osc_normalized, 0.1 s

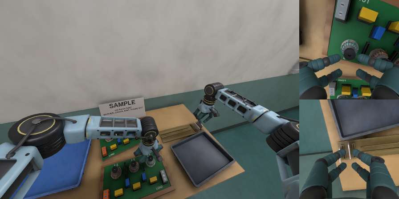R 518 -428 109, -1 1 -100, 1 100 1, 13, tips 19 -15 131, 19 14 131, -19 14 131, -19 -14 131. L 388 -61 52, 0 0 -100, -38 93 0, 30, tips 19 23 109, 19 -23 109, -19 -22 108, -19 23 109. Base. Camera 140 -19 590, 80 -15 -58, -19 -98 0

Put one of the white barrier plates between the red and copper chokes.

[0.033, -0.043, -0.047, 0.000, 0.000, 0.000, 0.76, 0.000, 0.000, 0.000, 0.000, 0.000, 0.000, 0.000, 0.000, 0.000, 0.000, 0.000, 0.000, -0.005, 0.033, 0.090, -0.002, -0.001, 0.045, 0.46, 0.000, 0.000, 0.000, 0.000, 0.000, 0.000, 0.000, 0.000, 0.000, 0.000, 0.000, 0.000, 0.000, 0.000, 0.000]
